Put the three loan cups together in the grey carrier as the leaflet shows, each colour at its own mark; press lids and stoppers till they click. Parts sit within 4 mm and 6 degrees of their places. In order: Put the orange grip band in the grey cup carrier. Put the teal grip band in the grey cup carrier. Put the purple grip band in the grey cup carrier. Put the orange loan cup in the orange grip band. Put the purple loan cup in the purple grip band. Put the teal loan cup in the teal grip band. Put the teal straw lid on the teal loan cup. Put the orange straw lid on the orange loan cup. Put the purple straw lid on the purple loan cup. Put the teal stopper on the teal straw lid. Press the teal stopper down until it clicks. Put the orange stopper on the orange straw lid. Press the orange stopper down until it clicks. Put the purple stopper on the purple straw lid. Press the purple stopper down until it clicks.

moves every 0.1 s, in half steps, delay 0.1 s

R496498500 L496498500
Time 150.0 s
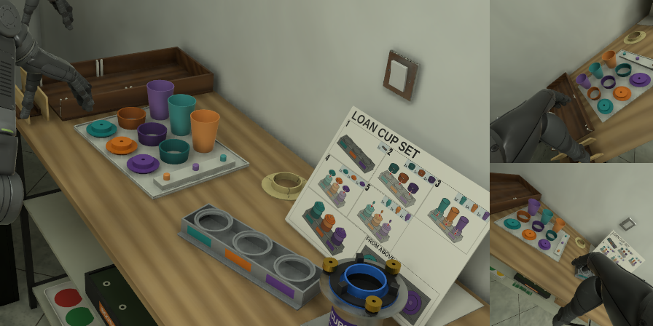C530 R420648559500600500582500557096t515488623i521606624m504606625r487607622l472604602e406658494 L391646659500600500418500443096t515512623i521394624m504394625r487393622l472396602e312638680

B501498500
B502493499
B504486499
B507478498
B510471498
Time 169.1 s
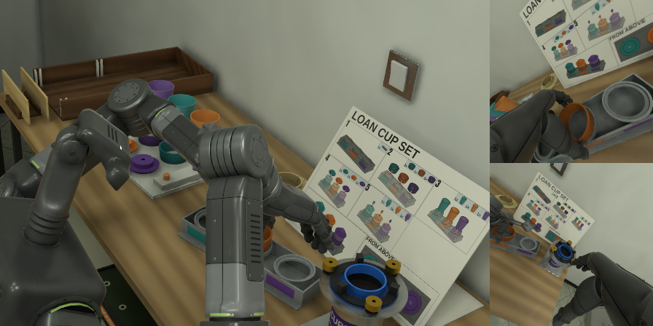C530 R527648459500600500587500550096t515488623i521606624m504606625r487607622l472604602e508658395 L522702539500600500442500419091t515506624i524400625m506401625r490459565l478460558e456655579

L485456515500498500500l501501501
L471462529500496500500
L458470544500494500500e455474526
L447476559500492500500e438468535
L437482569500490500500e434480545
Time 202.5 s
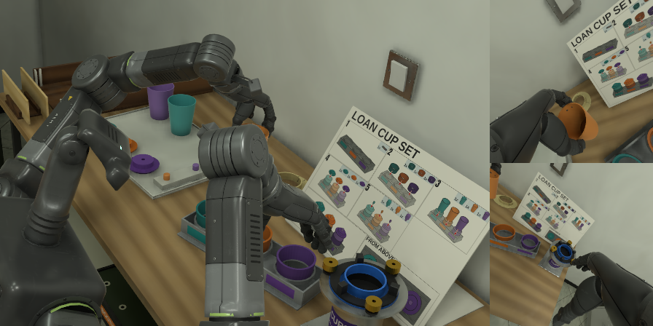C530 R527648459500600500587500550096t515488623i521606624m504606625r487607622l472604602e508658395 L518667579500600500425500434066t515493624i524412625m506412625r490456556l478458551e435650596

L506514386500496500500
L504518392500496500500
L505520402
L506522416500498500500e532492456
L505522434
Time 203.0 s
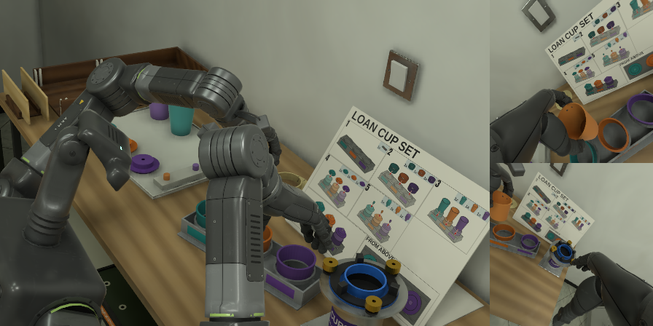C530 R527648459500600500587500550096t515488623i521606624m504606625r487607622l472604602e508658395 L521671551500600500428500431066t515493624i524412625m506412625r490456556l478458551e445646584

L504516454498498500500
L503510472
L501504486
L500502494500500498500
hold
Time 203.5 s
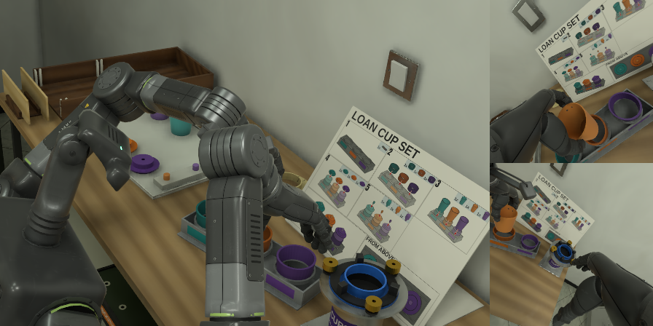C530 R527648459500600500587500550096t515488623i521606624m504606625r487607622l472604602e508658395 L522676539499600500429499430066t515493624i524412625m506412625r490456556l478458551e450646577

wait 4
L496498502
hold
L496498502
hold
hold
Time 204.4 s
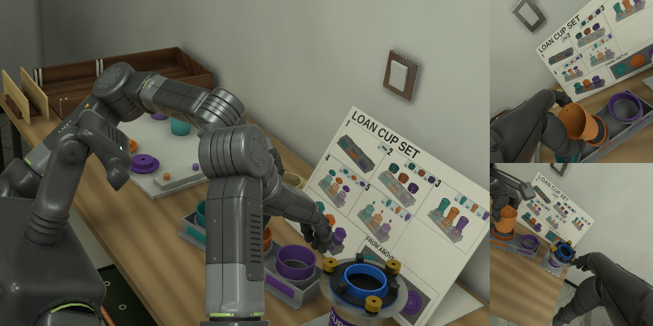C530 R527648459500600500587500550096t515488623i521606624m504606625r487607622l472604602e508658395 L522676539500600500429500430066t515493624i524412625m506412625r490456556l478458551e450646577

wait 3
L496508498
L498520496
L498528496
L498528498
L496526500
L496526502
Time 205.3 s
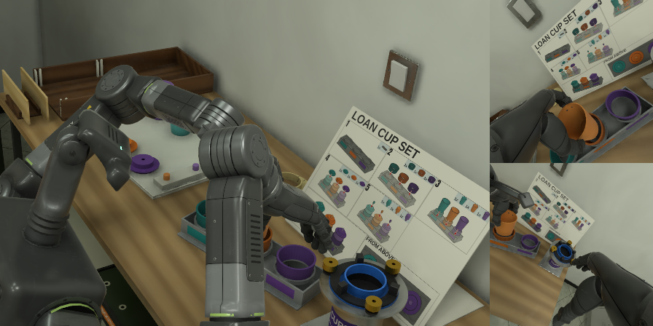C530 R527648459500600500587500550096t515488623i521606624m504606625r487607622l472604602e508658395 L522681539500600500429500430066t515493624i524412625m506412625r490456556l478458551e451648579

L496528500
L498528500e504508504
L498528500e504506502
L496528500
L496528500
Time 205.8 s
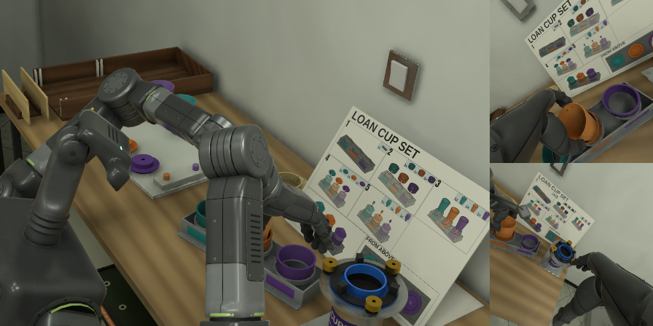C530 R527648459500600500587500550096t515488623i521606624m504606625r487607622l472604602e508658395 L522689539500600500429500430066t515493624i524412625m506412625r490456556l478458551e452650580

L498526502
L498524502
L498520500
L496510500
hold
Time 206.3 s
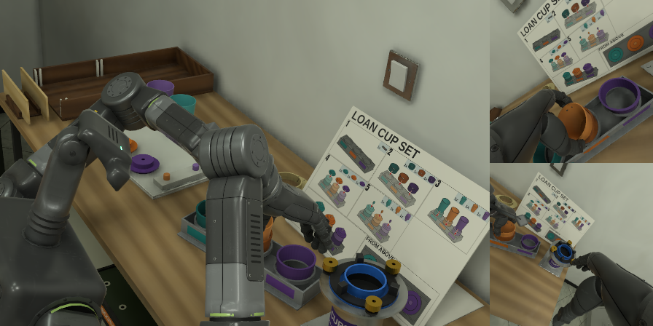C530 R527648459500600500587500550096t515488623i521606624m504606625r487607622l472604602e508658395 L522696539500600500429500430066t515493624i524412625m506412625r490456556l478458551e453653582

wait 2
Lt500492500i499504500m500504500
L498496500t501500500i500500501m500501500
Lt500501500i500499500m500499500
Lt500501500i500499500m500498500
L496494500t500502500i500498500m500498500
L496490502t500502500i500497500m500497500
L498476502t500509500i500493500m500492500r500502504l501502502
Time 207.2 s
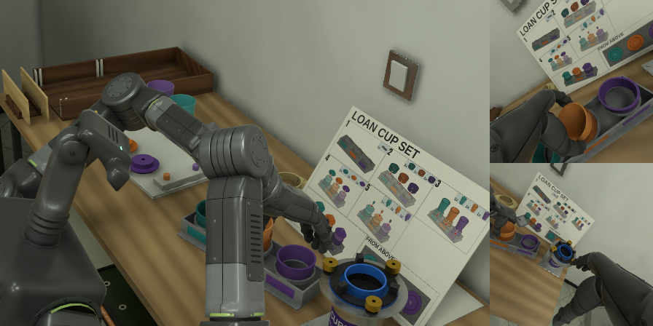C530 R527648459500600500587500550096t515488623i521606624m504606625r487607622l472604602e508658395 L522696539500600500429500430071t515495624i524410625m506409625r490456556l478458551e453653582

L496460504t500511500i500491500m500491500r500501503l500501503
L491450512t500508500m500494500r500502506l501502505
L485448529r500501504l500500504
L477454553500498500500r499500504l500500502e465486526
L466462574r500500502l500500502e452490540
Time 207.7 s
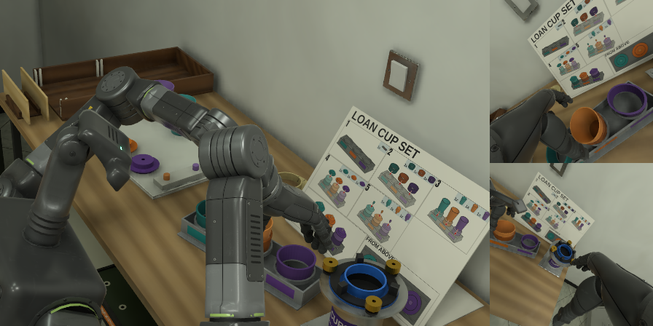C530 R527648459500600500587500550096t515488623i521606624m504606625r487607622l472604602e508658395 L521687541500600500429500430092t515507624i524400626m506400625r490459562l478460556e450651583

L458468588500498500500i499501500r500500502
L453474601500496500500r500500502
L451476605r500500502l500500501
L451478607500496500500r500501501e431514554
L451482607r500501501
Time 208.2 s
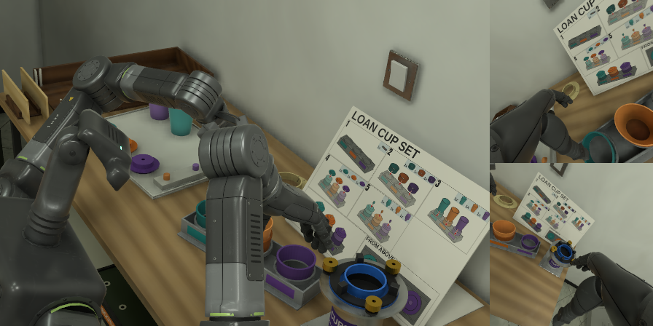C530 R527648459500600500587500550096t515488623i521606624m504606625r487607622l472604602e508658395 L510679567500600499431500428092t515507624i523401626m506400625r490459565l478460558e435651596

L449484607502496500500
L451488607502496500500l501501501
L451490607500496500500e436524535
L451492609500496500500e436524531
L449492609500496500500e441526527
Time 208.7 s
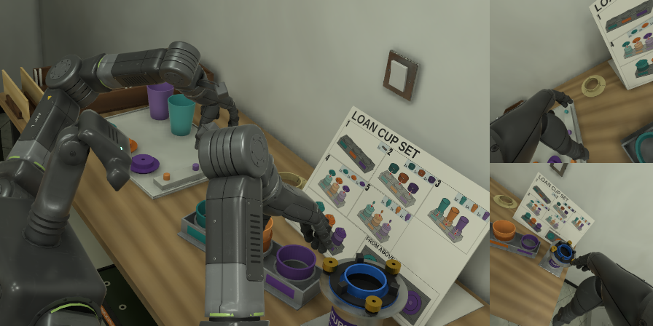C530 R527648459500600500587500550096t515488623i521606624m504606625r487607622l472604602e508658395 L500676592500600500433500426092t515507624i523401626m506400625r490460566l479461560e418657608

L449494609500496500500e445530525
L451496609500494500500e451530521
L451498607e455526516
L451500607502496500500e457522512
L451500607502496500500
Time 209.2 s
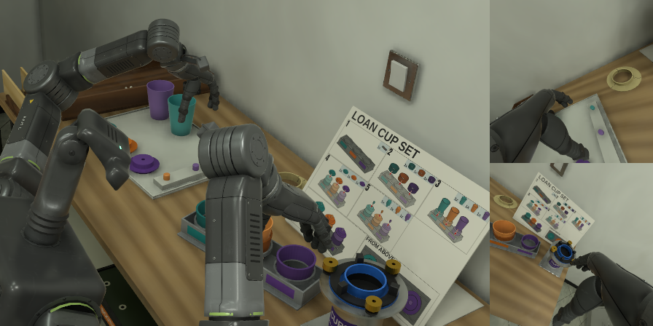C530 R527648459500600500587500550096t515488623i521606624m504606625r487607622l472604602e508658395 L488675620500600499436499423092t515507624i523401626m506400625r490460566l479461560e403664614

L451502607502494500500
L451504607
L451506607500496500500
L451508605500496500500
L451512605502496500500e488506503
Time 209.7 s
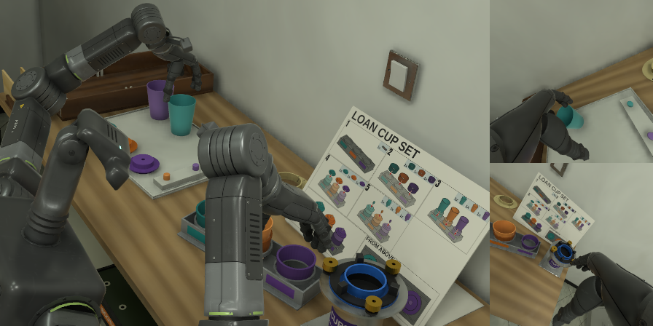C530 R527648460500600500587500550096t515488623i521606624m504606625r487607622l472604602e508658395 L475677651500600499439499421092t515507624i523401626m506400625r490460566l479461560e395670617

L451514605502496500500
L453514605502496500500
L457516598
L459518590502498500500
L466516576
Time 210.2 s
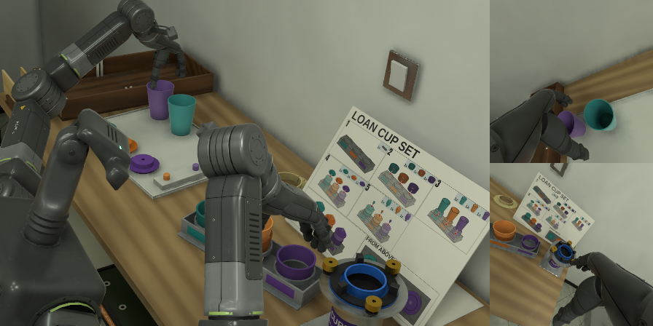C530 R527648460500600500587500550096t515488623i521606624m504606625r487607622l472604602e508658395 L465681675500600499441499419092t515507624i523401626m506400625r490460566l479461560e395672617

L471516562502498500500
L480512541
L487508527
L495502512
L498498504
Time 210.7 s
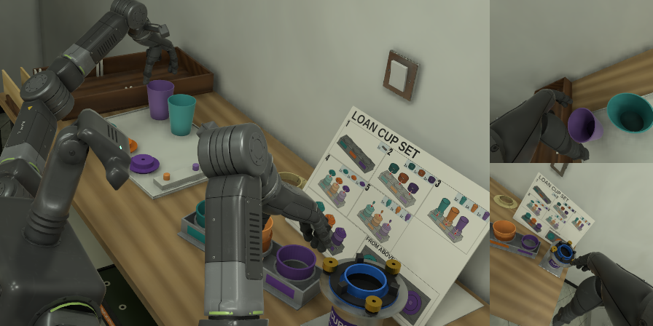C530 R527648460500600500587500550096t515488623i521606624m504606625r487607622l472604602e508658395 L458685691500600500442500419092t515507624i523401626m506400625r490460566l479461560e400672618

hold
hold
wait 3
L500496496
L500496494
hold
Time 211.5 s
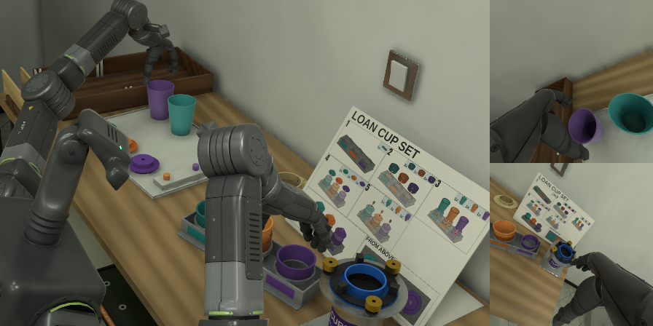C530 R527648460500600500587500550096t515488623i521606624m504606625r487607622l472604602e508658395 L458685691500600500442500419092t515507624i523401626m506400625r490460566l479461560e400672618

hold
hold
L502512498
L504528498
L502538498e478518503
L498538498
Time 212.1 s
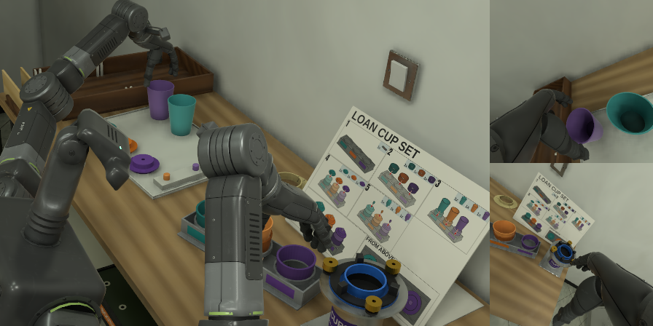C530 R527648460500600500587500550096t515488623i521606624m504606625r487607622l472604602e508658395 L459688691499600500442500419092t515507624i523401626m506400625r490460566l479461560e399674618

L498532496
L500524496
L500510498
hold
hold
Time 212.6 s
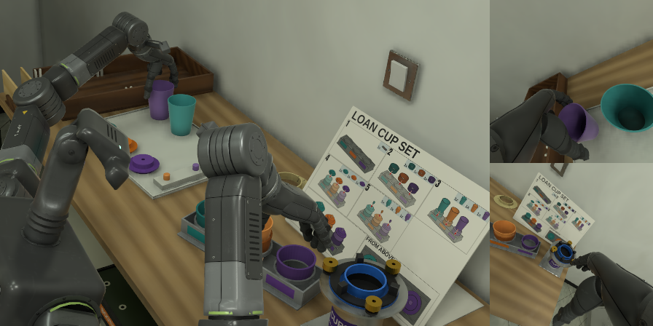C530 R527648460500600500587500550096t515488623i521606624m504606625r487607622l472604602e508658395 L459696691500600500442500419092t515507624i523401626m506400625r490460566l479461560e395678619

hold
Lt500494500i500505500m500506500
Lt500488500i500510500m500512500
Lt500488500i500511500m500512500
Lt500496500i500501500m500501500
Lt500495500i500502500m500503500r500500499l500500499
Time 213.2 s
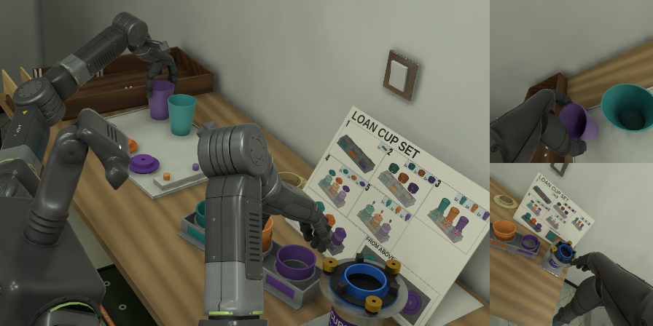C530 R527648460500600500587500550096t515488623i521606624m504606625r487607622l472604602e508658395 L459696691500600500442500419071t515496624i523410626m506411625r490460566l479461560e395678619

Lt500490500i500504500m500505500r500500497l500500498
Lt500485500i500508500m500509499l501500497
Lr500500497
L498486496t501485499i500508500m500509499r500500497l501499497
L498466496r500500497
L498446494r500500497l500500498
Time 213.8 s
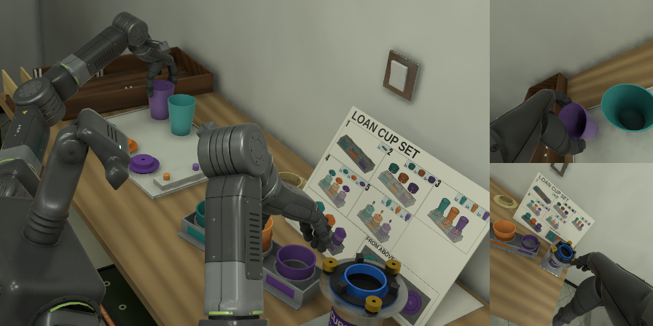C530 R527648460500600500587500550096t515488623i521606624m504606625r487607622l472604602e508658395 L459695691500600500442500419066t515493625i524412626m506412625r490460562l479461556e395677619

L497436490i499507500r500500497l500500498
L499430484500502500500
L505426474m500508499r500499498l500499498
L512432465500502500500
L516442461500502500500
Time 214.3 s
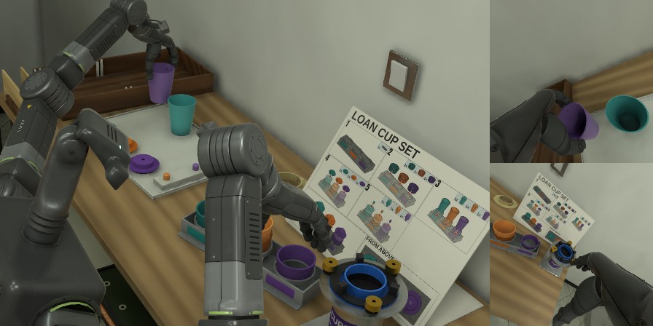C530 R527648460500600500587500550096t515488623i521606624m504606625r487607622l472604602e508658395 L459680688500600500441500419066t515493624i524412626m506412625r490460558l479460553e400670617

L518454459500504500500r499499499l500499499
L520462457500504500500
L522470453500504500500e498486494
L525474449500504500500r500499499e496488494
L527476445500504500500e498492496
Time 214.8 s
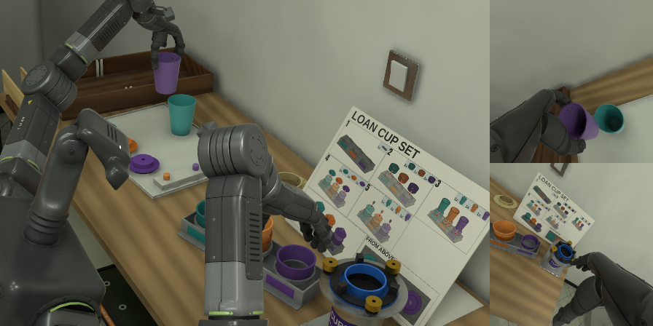C530 R527648460500600500587500550096t515488623i521606624m504606625r487607622l472604602e508658395 L463670679500600500439500421066t515493624i524412626m506412625r490459557l478459551e402665615

L533478436500506500500e500494498
L534482430500506500500e498496498
L538486424500506500500e500496498
L540490422500506500500
L542492418498508500500
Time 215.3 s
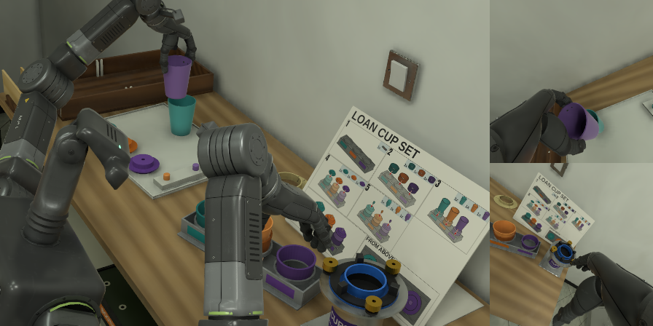C530 R527648460500600500587500550096t515488623i521606624m504606625r487607622l472604602e508658395 L472665661500600500435500424066t515493624i524412626m506412625r490458556l478459551e400663614

L546496412498510500500
L549498403500510500500
L551500399500510500500e518490493
L551502399498510500500e524486491
L553502397498510500500e527484489
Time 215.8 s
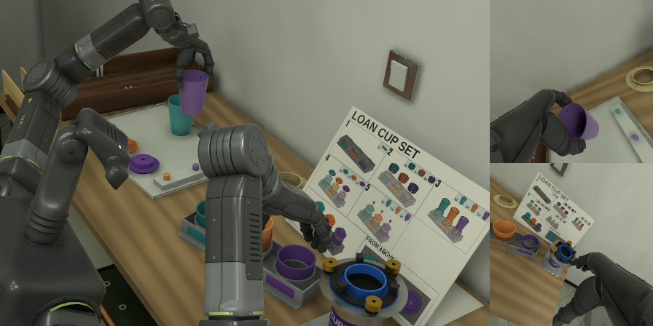C530 R527648460500600500587500550096t515488623i521606624m504606625r487607622l472604602e508658395 L484665638500600501429500429066t515493624i524412626m506412625r490458556l478459551e404662614

L551502397498510500500
L551502397500510498500
L551502397500510498500
L553500397500510500500e549478477
L553500397498510500500e553476473
